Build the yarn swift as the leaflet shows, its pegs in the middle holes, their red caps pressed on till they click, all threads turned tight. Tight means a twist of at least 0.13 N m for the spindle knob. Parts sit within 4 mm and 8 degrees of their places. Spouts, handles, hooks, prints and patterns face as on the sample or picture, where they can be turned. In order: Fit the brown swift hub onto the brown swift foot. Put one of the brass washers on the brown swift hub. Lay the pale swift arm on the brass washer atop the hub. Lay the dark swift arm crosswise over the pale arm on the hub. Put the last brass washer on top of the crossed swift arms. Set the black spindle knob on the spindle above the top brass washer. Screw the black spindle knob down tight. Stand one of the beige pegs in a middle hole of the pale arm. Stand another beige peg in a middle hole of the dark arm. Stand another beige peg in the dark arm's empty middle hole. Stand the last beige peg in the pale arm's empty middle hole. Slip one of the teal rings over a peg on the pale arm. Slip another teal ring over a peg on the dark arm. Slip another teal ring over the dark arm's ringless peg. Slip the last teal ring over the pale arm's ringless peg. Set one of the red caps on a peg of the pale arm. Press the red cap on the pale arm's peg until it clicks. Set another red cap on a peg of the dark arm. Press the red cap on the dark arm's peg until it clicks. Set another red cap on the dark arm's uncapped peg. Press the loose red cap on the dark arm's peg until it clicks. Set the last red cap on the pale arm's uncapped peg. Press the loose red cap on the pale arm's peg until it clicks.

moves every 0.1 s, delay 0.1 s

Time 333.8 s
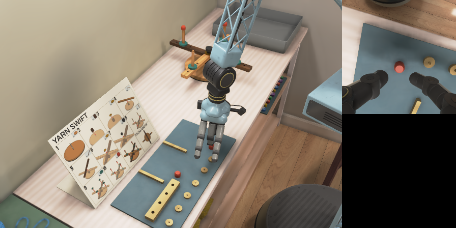C541 R541734491500600500472500404034t500470676i530623659m500527678r470625657e578556505

hold
R500505500
R499512500
R499519499500499499500
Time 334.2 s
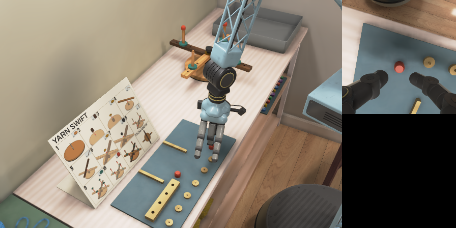C541 R541735491500600500472500404034t500470676i530623659m500527678r470625657e578557505

R499521499t500502500i500502498m500498500
R500519500500500500500t500506500m500494500
R500513500t500509500
R500507500t500505500m500494500
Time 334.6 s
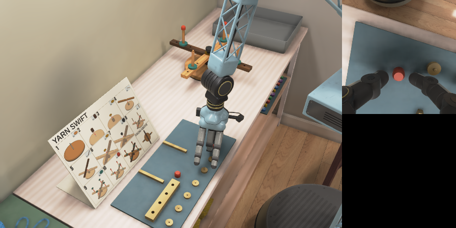C541 R540743491501600500473501404030t500472676i530622659m500525678r470625657e572563503

Rt500505500m500494500
Rt500502499m500497499
Rt500505498i500501499m500493497r500497502
Rt500508497i500497503m500489495r500493506
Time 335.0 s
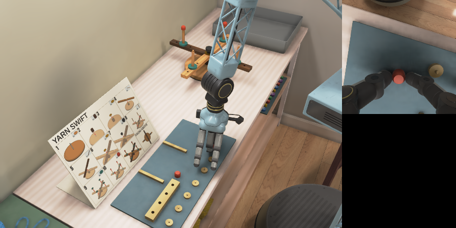C541 R540744491500600501473501404020t500477676i530622659m500520678r470625657e571564502

Rt500509497i500493506m500488495r500493506
Ri500491507m500489496r500492506
Ri500491506r500492506
R500500500i500493505r500492506
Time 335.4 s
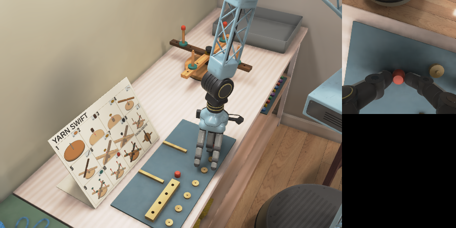C541 R540744491500600501473501404017t500478675i530616664m500518677r470617663e571564502

R500494500i500494504r500492505
R501486501i500492505r500492505
R503473507i500495503r500492505
R506464516i500496502r500492505
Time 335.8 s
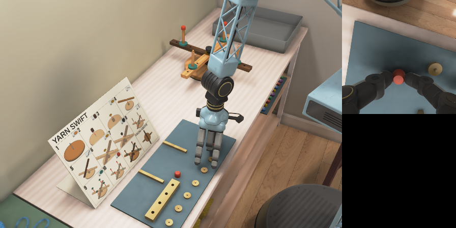C541 R540742491500600501473501404017t500478675i530607671m500518677r470607670e573562503

R509463529i500497502
R513469541
R516475548i500497502r500499500
R516478550i500499500
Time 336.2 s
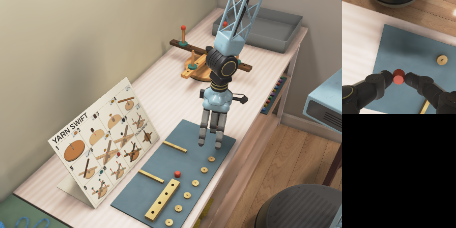C541 R544727502500600501473500404017t500478675i530603673m500519677r470600675e586551515

R516479549
R517480550r500498501
R516479550i500498501r500497501
R516479550
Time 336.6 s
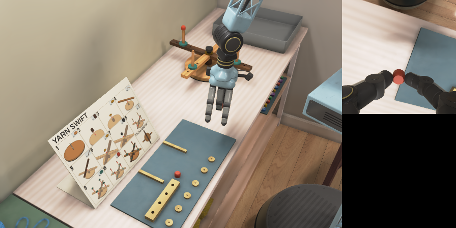C541 R551718524500600500473500404017t500478675i530601674m500519677r470599675e601545530

R516479550500501500500i500496502r500497501
R517480550
R516479550
R516479549
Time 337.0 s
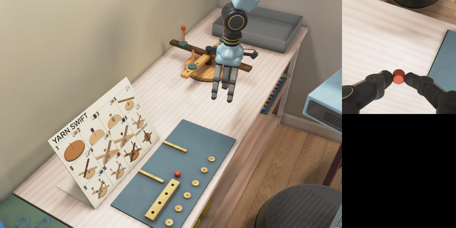C541 R558709545500600500472500404017t500478675i530598675m500519677r470595676e617540541

R516480549
R516479550
R516479549
R517479550
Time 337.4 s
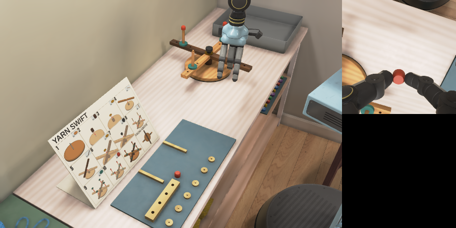C541 R564700566500600500472500404017t500478675i530597676m500519677r470595676e631538547

R516480549
R516480550
R516480549
R516481548
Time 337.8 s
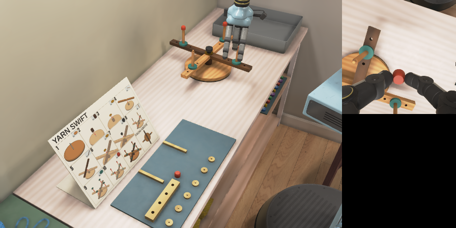C541 R571691588500600500472500404017t500478675i530597676m500519677r470595676e642538552

R514490541
R510501532
R506510519501501499500
R502513507
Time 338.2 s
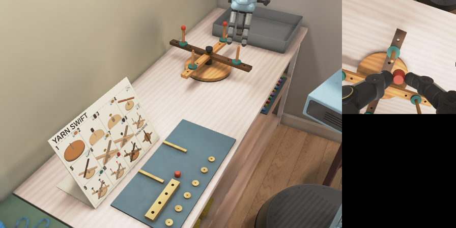C541 R577686605500600499472499404017t500478675i530597676m500519677r470595676e648540557

R500509500
hold
hold
R500500500
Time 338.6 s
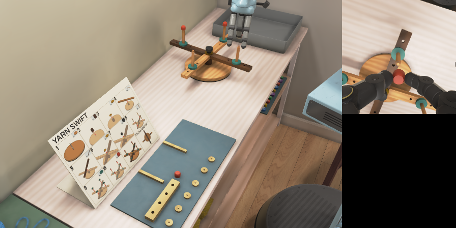C541 R577690607501600500471500404017t500478675i530597676m500519677r470595676e646542559

hold
hold
hold
R501505500
R501512499501500500500
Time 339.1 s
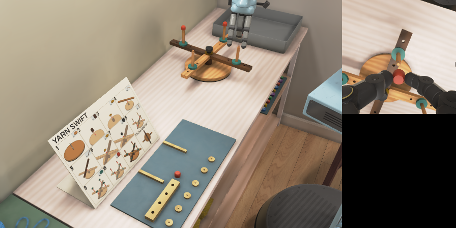C541 R577690607501600500471500404017t500478675i530597676m500519677r470595676e646542559

R501519499502500500500
R501522499503500499500
R501519499
R501513499
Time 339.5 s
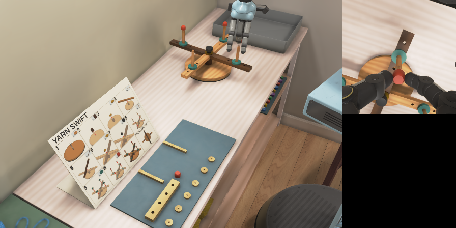C541 R578697607501600503471503404017t500478675i530597676m500519677r470595676e643544561

R501509500501500500500t500509497i500498500m500490497
R500508500
R498505501
R498501502
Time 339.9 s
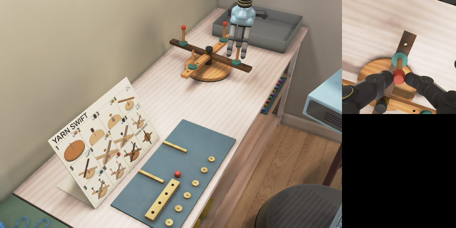C541 R578702607502600504471504404017t500479675i530595676m500519677r470595676e641546563

hold
hold
hold
R500500500
Rt500506498i500499501m500492497
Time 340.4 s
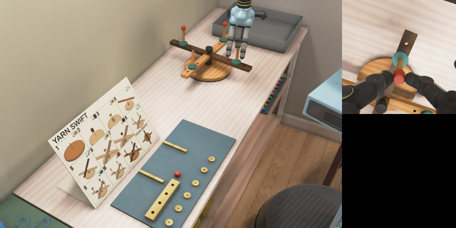C541 R578702608502600504471504404017t500479675i530595676m500519678r470595676e640546563

Rt500502499i500499500m500497499
R500499500t500499500i500500499m500501500
Ri500501500
R500499500t500499500i500501500
Rt500499500m500501500
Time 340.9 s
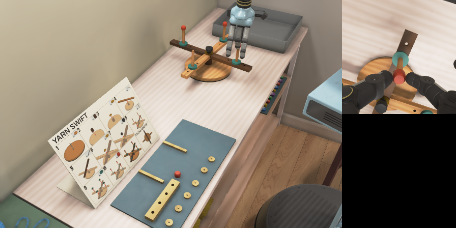C541 R578702608502600504471504404020t500477675i530596675m500521678r470595676e640546563

R500499500t500497500m500502500
R500494500499500500500
R500489501i500505497r500505497
R502487506498500501500i500516491m500501500r500516491
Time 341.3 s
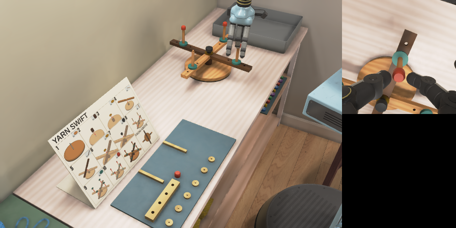C541 R577701608502600503471504404024t500475675i530595676m500523678r470595676e641546563

R504490511497499501500i500520488m500501500r500520488
R504496514t500499500i500517489r500519488
R504503512499500501500i500512492m500501500r500515489
R504507505501500502500i500508494r500509493
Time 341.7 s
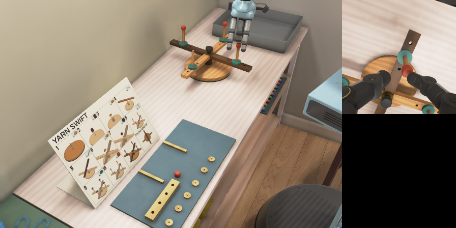C541 R579697612501600500472500404026t500474675i530615664m500524678r470616664e645546565

R505509500502500503500i500507495r500506495
R504509496502500503500i500505496
R502510495502500503500
R501510495502500502500
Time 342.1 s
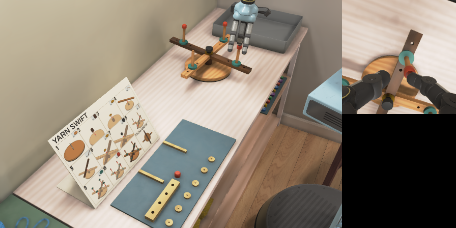C541 R580701612496600502472501404025t500474675i530625657m500522677r470623658e647546566

R501511496m500504502
R500509497501500501500m500506504
R500508499m500509505
Rm500512506
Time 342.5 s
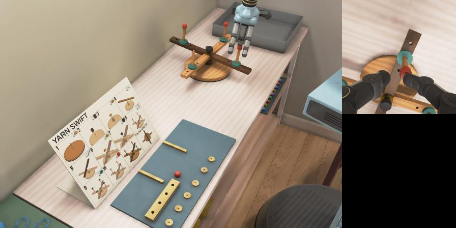C541 R580702611494600504472502404019t500474675i530623659m500516674r470624657e647546565

R500507500500500499500m500514507
Rm500516508
Rm500517508
Rm500518508
